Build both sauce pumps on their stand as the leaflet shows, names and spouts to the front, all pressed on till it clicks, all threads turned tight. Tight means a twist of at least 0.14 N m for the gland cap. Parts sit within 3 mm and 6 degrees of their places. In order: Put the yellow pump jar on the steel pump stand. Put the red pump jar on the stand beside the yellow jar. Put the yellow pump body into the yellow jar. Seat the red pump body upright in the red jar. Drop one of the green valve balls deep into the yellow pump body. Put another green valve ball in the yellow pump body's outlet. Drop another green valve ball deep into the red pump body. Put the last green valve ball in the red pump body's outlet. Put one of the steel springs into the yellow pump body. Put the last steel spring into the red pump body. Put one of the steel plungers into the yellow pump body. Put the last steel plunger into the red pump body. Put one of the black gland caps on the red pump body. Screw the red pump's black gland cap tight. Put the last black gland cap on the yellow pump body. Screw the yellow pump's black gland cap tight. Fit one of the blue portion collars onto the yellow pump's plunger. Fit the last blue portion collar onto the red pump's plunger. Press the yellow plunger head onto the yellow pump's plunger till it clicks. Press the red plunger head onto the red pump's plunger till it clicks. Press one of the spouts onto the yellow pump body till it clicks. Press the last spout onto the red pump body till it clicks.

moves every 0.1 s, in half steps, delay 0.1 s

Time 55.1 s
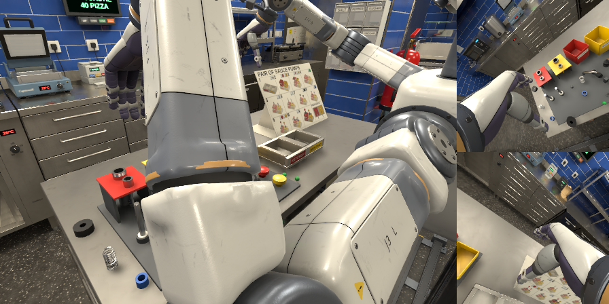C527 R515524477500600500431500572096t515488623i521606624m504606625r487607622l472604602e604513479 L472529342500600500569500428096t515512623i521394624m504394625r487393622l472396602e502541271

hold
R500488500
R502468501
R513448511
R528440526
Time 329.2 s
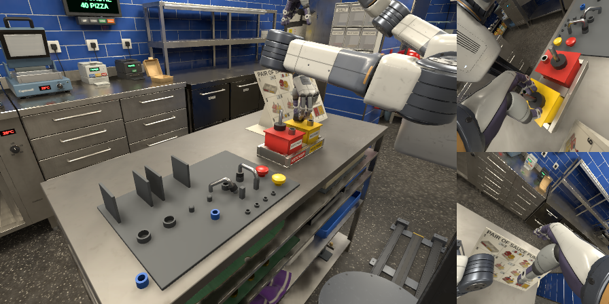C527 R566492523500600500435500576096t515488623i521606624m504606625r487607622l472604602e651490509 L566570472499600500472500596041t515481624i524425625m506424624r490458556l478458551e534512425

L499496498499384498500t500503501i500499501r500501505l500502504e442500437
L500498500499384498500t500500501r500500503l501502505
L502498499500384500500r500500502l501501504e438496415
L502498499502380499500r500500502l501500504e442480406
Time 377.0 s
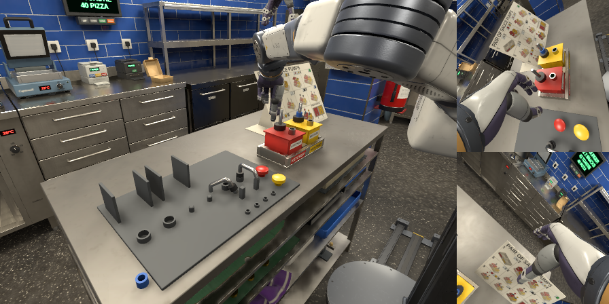C527 R547492512500600500417500556096t515488623i521606624m504606625r487607622l472604602e632490521 L531556425500600500481500402036t515479625i524428625m506428625r490459566l479461559e540498325

L421536391498462501500e542580410
L419536391498460501500e546570424
L419538389498460501500e550554433
L419538389500460500500
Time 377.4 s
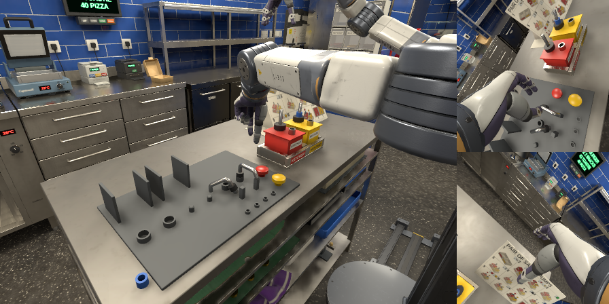C527 R547492512500600500417500556096t515488623i521606624m504606625r487607622l472604602e632490521 L513564400500600500512500401036t515479625i524428625m506428625r490459566l479461559e551515303

L421538391498460501500
L419536391498460501500
L419536391498462501500
L419536391501462502500
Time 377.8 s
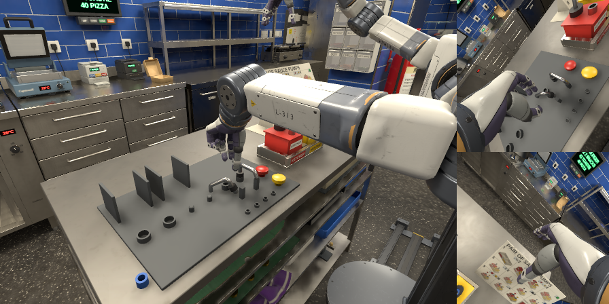C527 R547492512500600500417500556096t515488623i521606624m504606625r487607622l472604602e632490521 L499571380501600500535500406036t515479625i524428625m506428625r490459566l479461559e557522297

L421538391501460502500
L421538391498460501500
L419538389498460501500
L419538391498460501500
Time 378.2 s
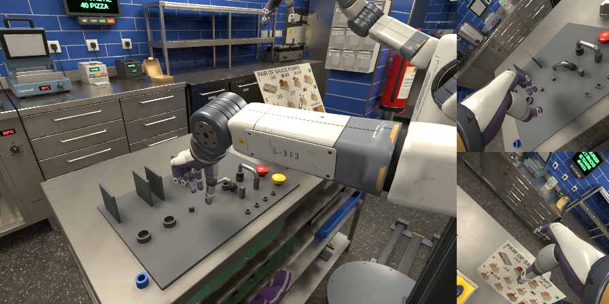C527 R547492512500600500417500556096t515488623i521606624m504606625r487607622l472604602e632490521 L483579358501600500559500420036t515479625i524428625m506428625r490459566l479461559e563526293

L419536391501460502500
L425534396501462502500
L431532405498466501500
L442528422498472501500
